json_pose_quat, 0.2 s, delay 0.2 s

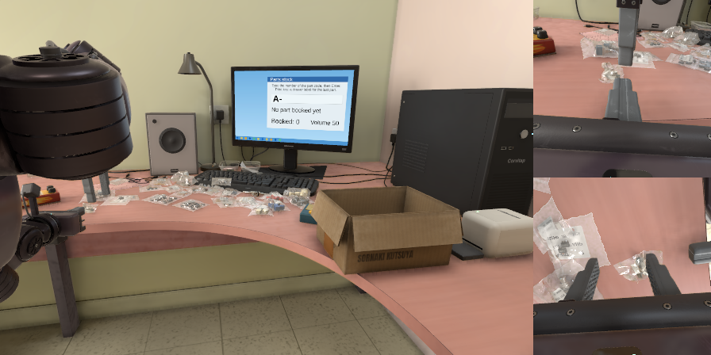R 617 10 44, 0 -4 -100, -98 18 -1, 56. L 523 22 28, 99 -5 -11, -5 -100 0, 0. Camera -236 -384 321, 96 -10 -26, -10 -99 1
{"right": {"position": [0.617, 0.010, 0.044], "rotation": [0.012, 0.641, -0.767, 0.017], "gripper": 0.056}, "left": {"position": [0.523, 0.022, 0.028], "rotation": [0.018, 0.743, -0.017, 0.669], "gripper": 0.000}}

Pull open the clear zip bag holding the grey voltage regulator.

{"right": {"position": [0.622, 0.012, 0.042], "rotation": [0.004, 0.683, -0.730, 0.007], "gripper": 0.050}, "left": {"position": [0.549, 0.025, 0.025], "rotation": [-0.007, 0.735, 0.011, 0.678]}}
